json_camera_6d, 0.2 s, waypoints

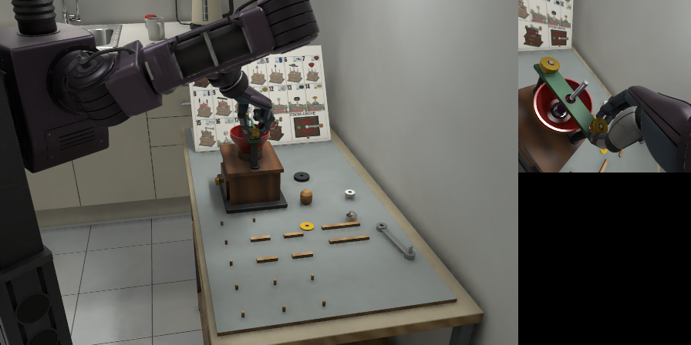R -9 -97 1153, 1 89 46, 90 -20 38, 20, tips 13 21 105, 20 54 106, 5 54 105, -8 34 48, -18 34 44. Base. Camera 656, 0 -89 -46
{"arm": {"position": [-0.009, -0.097, 1.153], "rotation": [-0.426, -0.413, 0.805, 0.904, -0.200, 0.376], "gripper": 0.020, "thumb": [0.013, 0.021, 0.105], "index": [0.020, 0.054, 0.106], "middle": [0.005, 0.054, 0.105], "ring": [-0.008, 0.034, 0.048], "little": [-0.018, 0.034, 0.044]}, "base": [0.000, 0.000, 0.000]}

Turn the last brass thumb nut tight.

{"arm": {"position": [-0.009, -0.098, 1.153], "rotation": [-0.582, -0.370, 0.724, 0.813, -0.268, 0.517], "gripper": 0.024, "thumb": [0.013, 0.018, 0.105], "index": [0.020, 0.057, 0.106], "middle": [0.005, 0.057, 0.105], "ring": [-0.008, 0.034, 0.048], "little": [-0.018, 0.034, 0.044]}, "base": [0.000, 0.000, 0.000]}
